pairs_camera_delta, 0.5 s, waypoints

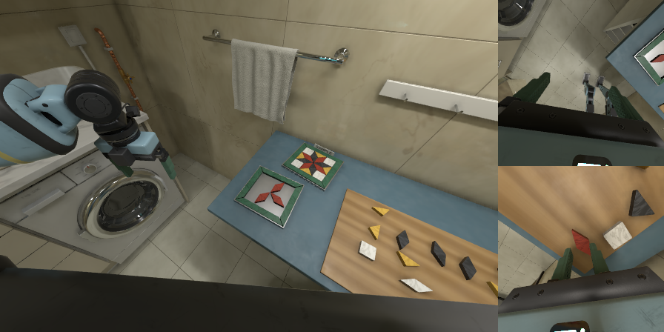R 631 428 313, 0 67 74, 92 -30 27, 33. L -264 18 442, 0 66 75, 100 5 -4, 110. Base. Camera 1354, 0 -66 -75

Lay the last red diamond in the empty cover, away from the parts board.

R: position x=+2 y=+4 z=+2 rotation rx=-0.1 ry=+0.1 rz=-0.1 | L: position x=+0 y=+0 z=+0 | base forward=+0 left=+0 turn_left=+0.0
